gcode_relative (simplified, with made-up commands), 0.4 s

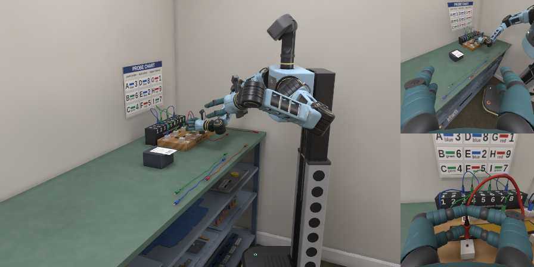R 543 -339 126, 86 -50 -6, -50 -86 0, 0, tips 19 -5 108, 19 6 108, -19 10 108, -19 -11 108. L 362 461 392, 31 -86 -40, -94 -34 0, 112, tips 19 66 131, 19 -66 131, -19 -66 131, -19 66 131. Base. Camera 443 1759 685, 1 -96 -28, -100 -1 0

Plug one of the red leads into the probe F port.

T1 G91 G1 X0.2 Y-0.2 Z-3.3 A-0.2 B-0.2 C0.2 S0.0
